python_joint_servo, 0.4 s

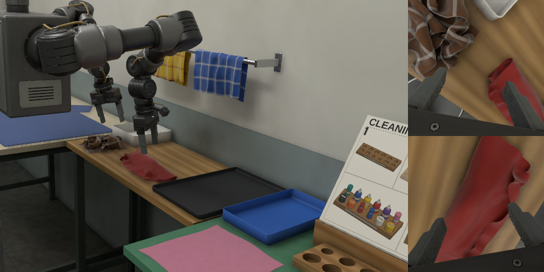R joints 101 6 -122 113 -61 -9 71, 455 -88 97, 14 -4 -99, -83 -55 -10, 84. L joints 103 25 -118 130 -63 -20 41, 443 169 137, 24 -8 -97, 49 -85 19, 77. Torso joints 747. Base. Camera -409 -1453 598, 61 75 -27, 78 -62 5
right.servo_j([1.760, 0.098, -2.133, 1.972, -1.071, -0.155, 1.238])
right.gripper.move(0.084)
left.servo_j([1.794, 0.441, -2.066, 2.271, -1.101, -0.345, 0.724])
left.gripper.move(0.077)
torso.move(0.747)
base.move(0.000, 0.000, 0.000)

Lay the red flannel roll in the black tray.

right.servo_j([1.732, 0.091, -2.095, 1.859, -1.083, -0.056, 1.421])
right.gripper.move(0.093)
left.servo_j([1.805, 0.611, -2.041, 2.265, -1.035, -0.297, 0.728])
left.gripper.move(0.084)
